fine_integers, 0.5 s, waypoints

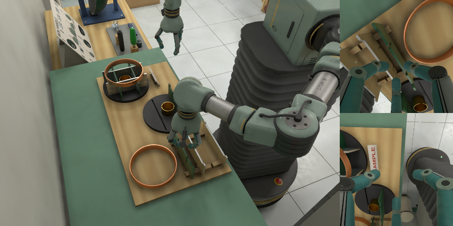R 471 -191 181, 0 0 -100, -95 31 0, 68, tips 0 -42 147, 36 21 147, -36 21 147. L 510 267 117, 0 0 -100, 98 19 0, 32, tips 0 24 146, 20 -12 147, -21 -12 146. Base. Camera 659 772 873, -12 -64 -76, -98 18 1
47110,-19053,18120,18454,-25383,-2,6827,0,-4211,14684,3635,2134,14693,-3647,2115,14677,51000,26664,11686,20010,24219,-59,3150,0,2408,14632,1979,-1224,14653,-2054,-1224,14639,0,0,0

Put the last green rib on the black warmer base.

47142,-19137,18081,18454,-25383,-10,6880,0,-4275,14681,3713,2086,14695,-3639,2147,14671,51101,26808,10333,20025,24226,16,3152,0,2199,14629,1836,-1073,14650,-1912,-1123,14636,18,1,0
